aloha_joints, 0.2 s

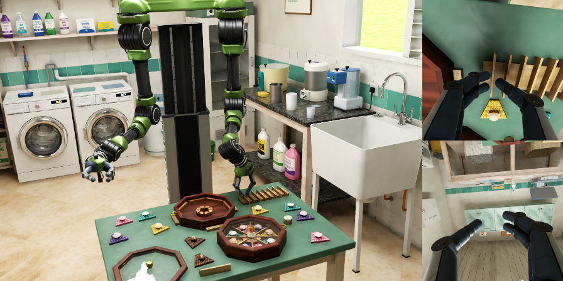R joints 30 -13 98 -24 1 -70, 564 -398 1115, 98 18 -9, -18 98 -2, 35, tips 0 -27 145, 12 25 147, -12 25 147. L joints -17 -13 91 -35 -97 -61, 332 207 870, 0 0 -100, -18 98 0, 8, tips 0 13 145, 12 -12 146, -12 -12 146. Torso joints 834. Base. Camera 2063 -218 1747, -93 15 -33, 17 98 -4
[-0.302, -0.235, 1.594, -0.607, -1.700, -1.061, 0.07, 0.000, 0.013, 0.145, 0.012, -0.012, 0.146, -0.012, -0.012, 0.146, 0.530, -0.225, 1.711, -0.420, 0.026, -1.223, 0.28, 0.000, -0.027, 0.145, 0.012, 0.025, 0.147, -0.012, 0.025, 0.147, 0.834, 0.000, 0.000, 0.000]

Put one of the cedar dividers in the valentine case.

[-0.301, -0.233, 1.587, -0.607, -1.695, -1.059, 0.07, 0.000, 0.013, 0.145, 0.012, -0.013, 0.146, -0.012, -0.013, 0.146, 0.444, -0.218, 1.819, -0.418, -0.419, -1.221, 0.28, 0.000, -0.027, 0.145, 0.012, 0.026, 0.147, -0.012, 0.026, 0.147, 0.834, 0.000, 0.000, 0.000]
